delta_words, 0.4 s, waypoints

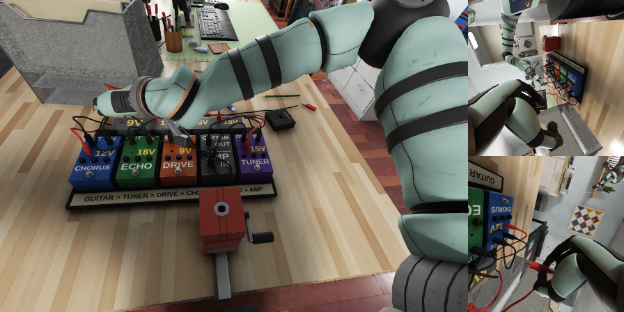R -207 285 355, -37 53 76, -92 -11 -37, 2, tips 14 28 91, 15 47 91, 6 38 53. L -545 181 94, -8 64 76, -99 1 -12, 20, tips 13 -17 91, 14 -62 92, 5 -37 62. Base. Head -24 38. Camera 481, 8 77 64, 100 -10 0

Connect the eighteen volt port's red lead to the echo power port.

R left 12 down 55 near 11 tipnear 1 close 2t500505498i501496498m500500500 L right 0 tipaway 0 close 1t500500500m500500500 B500500500
